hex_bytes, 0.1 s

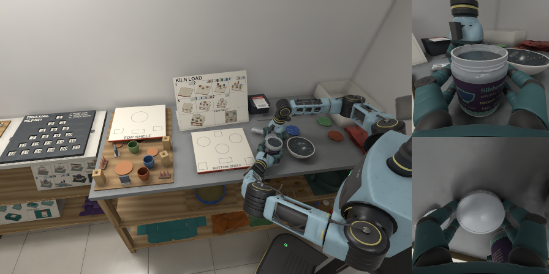R 392 904 873, 0 100 0, 57 0 -82, 73, tips 19 -44 131, 19 45 131, -19 45 131, -19 -45 131. L 359 867 767, 58 9 81, 81 0 -58, 77, tips 19 45 131, 19 -48 131, -19 -48 131, -19 45 132. Base. Camera 918, 1 72 70, 100 -2 0

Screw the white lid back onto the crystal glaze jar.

80080080080080080082F8008587E78007857D48007857D380087A7D4800800800800800800720800800800800800800800800800800800800800800800
